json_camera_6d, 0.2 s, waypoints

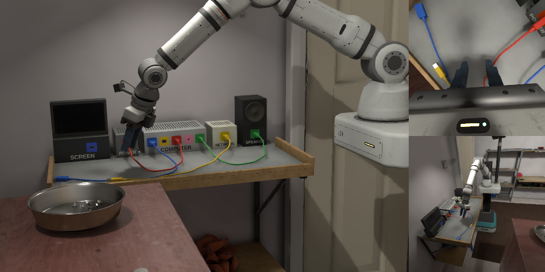R -215 27 1539, -34 88 33, 34 -21 92, 32. Base. Camera 442, -3 -97 -22
{"arm": {"position": [-0.215, 0.027, 1.539], "rotation": [-0.878, -0.420, 0.229, 0.341, -0.213, 0.916], "gripper": 0.032}, "base": [0.000, 0.000, 0.000]}

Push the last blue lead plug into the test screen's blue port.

{"arm": {"position": [-0.263, 0.038, 1.507], "rotation": [-0.911, -0.404, 0.088, 0.189, -0.217, 0.958], "gripper": 0.032}, "base": [0.000, 0.000, 0.000]}
